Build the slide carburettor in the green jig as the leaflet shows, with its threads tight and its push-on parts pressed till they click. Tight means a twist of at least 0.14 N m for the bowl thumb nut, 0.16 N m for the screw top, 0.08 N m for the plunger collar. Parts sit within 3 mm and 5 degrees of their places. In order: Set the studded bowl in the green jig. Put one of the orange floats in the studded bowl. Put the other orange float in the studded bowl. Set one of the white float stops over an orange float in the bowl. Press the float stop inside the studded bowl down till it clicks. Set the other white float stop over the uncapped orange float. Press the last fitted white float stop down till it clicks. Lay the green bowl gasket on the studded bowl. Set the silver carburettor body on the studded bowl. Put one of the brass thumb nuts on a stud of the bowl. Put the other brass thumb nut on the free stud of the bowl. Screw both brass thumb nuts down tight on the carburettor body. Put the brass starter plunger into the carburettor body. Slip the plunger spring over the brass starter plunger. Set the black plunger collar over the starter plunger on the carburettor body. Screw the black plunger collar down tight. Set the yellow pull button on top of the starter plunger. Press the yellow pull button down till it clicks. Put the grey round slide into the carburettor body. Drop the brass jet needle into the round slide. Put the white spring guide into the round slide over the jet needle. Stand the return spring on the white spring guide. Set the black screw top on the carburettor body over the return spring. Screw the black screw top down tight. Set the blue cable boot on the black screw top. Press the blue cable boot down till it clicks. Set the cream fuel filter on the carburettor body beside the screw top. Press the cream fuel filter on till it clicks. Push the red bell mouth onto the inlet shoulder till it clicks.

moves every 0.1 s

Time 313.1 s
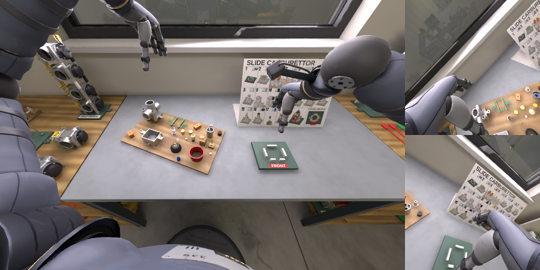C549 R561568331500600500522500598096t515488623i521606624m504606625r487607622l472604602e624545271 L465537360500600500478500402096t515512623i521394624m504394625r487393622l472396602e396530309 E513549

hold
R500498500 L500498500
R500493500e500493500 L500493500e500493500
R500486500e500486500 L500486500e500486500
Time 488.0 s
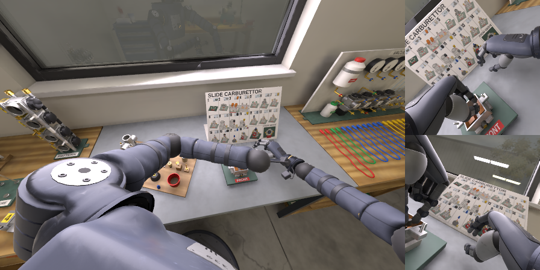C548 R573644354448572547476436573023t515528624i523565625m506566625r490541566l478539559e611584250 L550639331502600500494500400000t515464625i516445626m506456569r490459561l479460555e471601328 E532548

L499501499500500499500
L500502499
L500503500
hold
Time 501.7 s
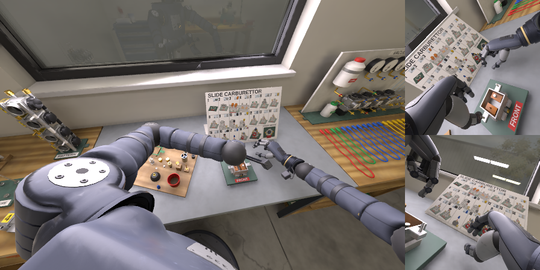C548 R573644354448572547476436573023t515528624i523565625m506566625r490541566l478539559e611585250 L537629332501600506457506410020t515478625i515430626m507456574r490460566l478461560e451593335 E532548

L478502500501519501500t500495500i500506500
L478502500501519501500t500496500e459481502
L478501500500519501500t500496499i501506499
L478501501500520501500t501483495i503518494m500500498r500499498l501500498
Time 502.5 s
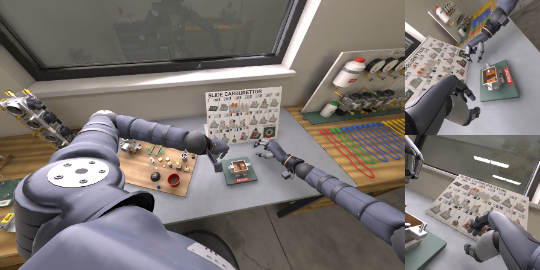C548 R573644354448572547476436573023t515528624i523565625m506566625r490541566l478539559e611584250 L519630332501600508417505444007t515469624i515438625m507456575r490460566l479461560e417577332 E532548

L478501501500519501500
L478501501500519501500
L478502501500520501500
L478502500500520501500
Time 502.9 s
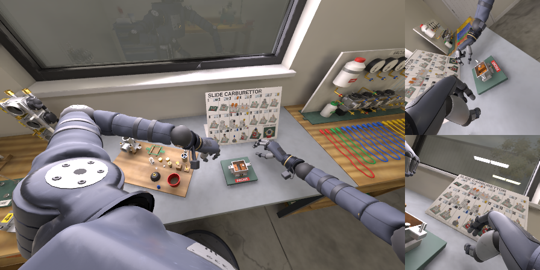C548 R573644354448572547476436573023t515528624i523565625m506566625r490541566l478539559e611584250 L509631332502600508404504474010t515471624i515436625m507456575r490460566l479461560e406568327 E532548

L478501501501520501500
L478501500501520501500
L477502501501519501500
L477502501501519500500
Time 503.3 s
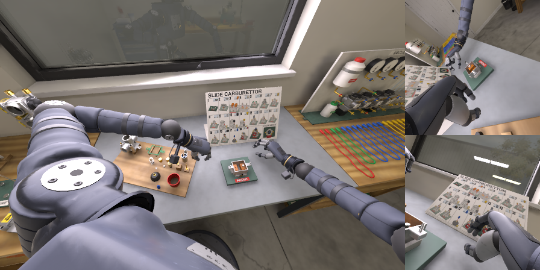C548 R573644354448572547476436573023t515528624i523565625m506566625r490541566l478539559e611584250 L499632333503600509400503502010t515471624i515436625m507456575r490460566l479461560e398561322 E532548

L478501500501520500500
L478501500501520500500
L478502500501520499500
L478502500501520499500
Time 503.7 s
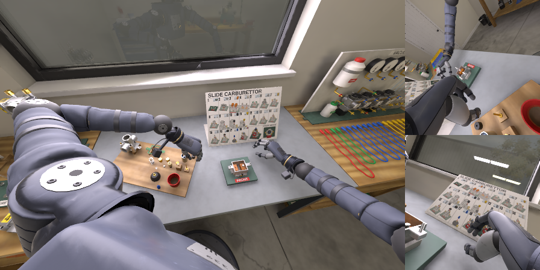C548 R573644354448572547476436573023t515528624i523565625m506566625r490541566l478539559e611584250 L491632333506599509404503526010t515471624i515436625m507456575r490460566l479461560e394557318 E532548

L478501500501520499500
L478501500501520499500
L477501501501520500500
L478502501501520500500
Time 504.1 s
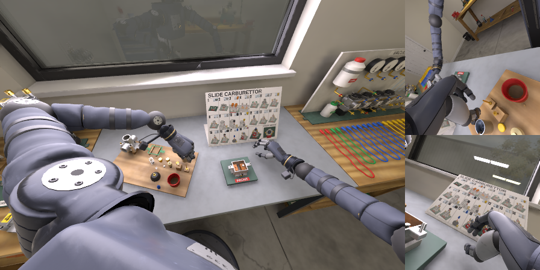C548 R573644354448572547476436573023t515528624i523565625m506566625r490541566l478539559e611584250 L482633333510599509415504553010t515471624i515436625m507456575r490460566l479461560e391555315 E532548

L478502500501520500500
L478502500501520500500
L478501501502520499500
L477501501502520499500
